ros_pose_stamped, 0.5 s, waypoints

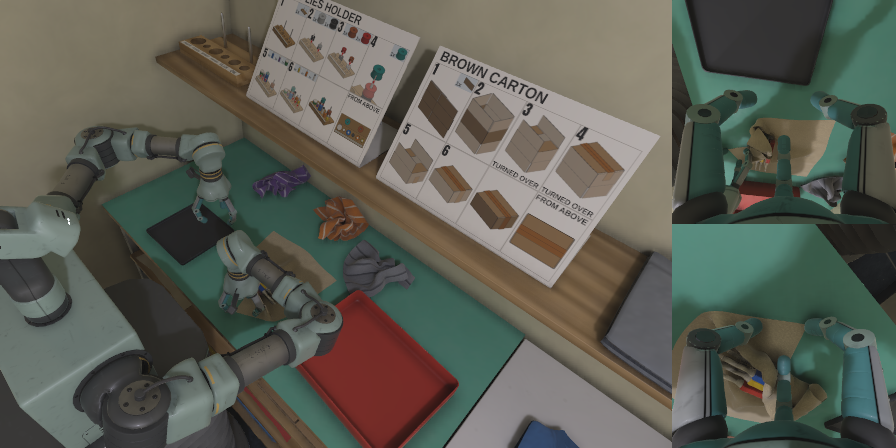R 396 30 15, 0 0 -100, -16 99 0, 55, tips 0 -36 146, 30 18 146, -31 18 146. L 498 277 120, 0 0 -100, 76 65 0, 70, tips 0 42 147, 37 -21 147, -37 -21 146. Base. Camera 47 -579 1043, 53 46 -71, 70 -71 6
right_pose: {position: {x: 0.3963, y: 0.0302, z: 0.0151}, orientation: {x: -0.079, y: 0.997, z: 0.001, w: 0.002}}
right_gripper: {position: 0.0550}
right_thumb: {thumb_x: 0.0000, thumb_y: -0.0362, thumb_z: 0.1459}
right_index: {index_x: 0.0302, index_y: 0.0177, index_z: 0.1458}
right_middle: {middle_x: -0.0306, middle_y: 0.0177, middle_z: 0.1461}
left_pose: {position: {x: 0.4976, y: 0.2772, z: 0.1196}, orientation: {x: 0.419, y: 0.908, z: -0.001, w: 0.001}}
left_gripper: {position: 0.0695}
left_thumb: {thumb_x: 0.0000, thumb_y: 0.0425, thumb_z: 0.1467}
left_index: {index_x: 0.0374, index_y: -0.0212, index_z: 0.1470}
left_middle: {middle_x: -0.0371, middle_y: -0.0214, middle_z: 0.1464}
base: {forward: 0.0000, left: 0.0000, turn_left: 0.000}

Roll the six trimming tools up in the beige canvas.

right_pose: {position: {x: 0.3967, y: 0.0301, z: 0.0144}, orientation: {x: -0.079, y: 0.997, z: 0.000, w: 0.001}}
right_gripper: {position: 0.0542}
right_thumb: {thumb_x: 0.0000, thumb_y: -0.0354, thumb_z: 0.1464}
right_index: {index_x: 0.0300, index_y: 0.0171, index_z: 0.1460}
right_middle: {middle_x: -0.0296, middle_y: 0.0173, middle_z: 0.1461}
left_gripper: {position: 0.0702}
left_thumb: {thumb_x: 0.0000, thumb_y: 0.0420, thumb_z: 0.1467}
left_index: {index_x: 0.0377, index_y: -0.0213, index_z: 0.1470}
left_middle: {middle_x: -0.0376, middle_y: -0.0216, middle_z: 0.1465}
base: {forward: 0.0001, left: 0.0001, turn_left: 0.000}
